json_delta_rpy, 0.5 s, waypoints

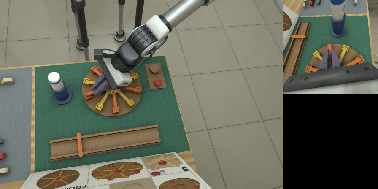R 657 -215 43, 9 -64 -77, -99 -14 0, 9. Camera 980 -266 694, -36 25 -90, 35 93 12

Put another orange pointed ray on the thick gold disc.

{"arm": {"position": {"x": -0.1, "y": 0.4, "z": -9.5}, "rotation": {"roll": 0.0, "pitch": 0.1, "yaw": 0.1}, "grip": 0.06}}
